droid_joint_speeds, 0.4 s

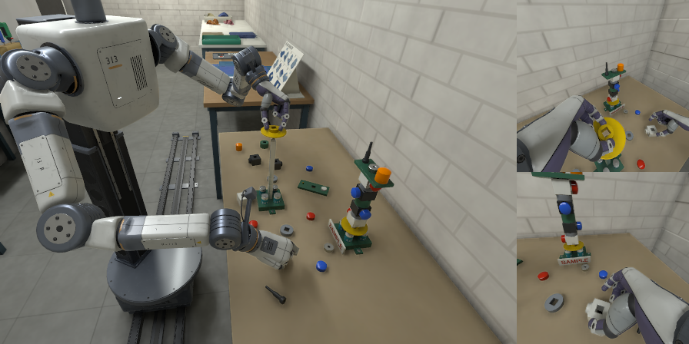R joints 35 27 -40 75 52 -43 33, 658 -124 64, 0 54 -84, 100 0 -1, 37, tips 15 11 124, 15 82 126, 6 43 74, -10 40 66, -22 39 60. L joints 40 36 -32 125 38 -87 77, 543 116 308, 14 -52 -84, -97 -26 1, 16, tips 16 -24 125, 15 -65 126, 7 -45 63, -10 -43 56, -22 -42 51. Torso joints 718. Base. Camera 758 -593 669, -28 76 -59, 93 37 3

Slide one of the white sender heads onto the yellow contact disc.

[0.00, 0.00, 0.00, -0.01, 0.01, 0.00, -0.01, 0.62, 0.000, 0.000, 0.000, 0.000, 0.000, 0.000, 0.000, 0.000, 0.000, 0.000, 0.000, 0.000, 0.000, 0.000, 0.000, -0.02, -0.01, -0.02, -0.01, -0.03, 0.02, 0.00, 0.99, 0.000, 0.000, 0.000, 0.000, 0.000, 0.000, 0.000, 0.000, 0.000, 0.000, 0.000, 0.000, 0.000, 0.000, 0.000, 0.000, 0.000, 0.000, 0.000]
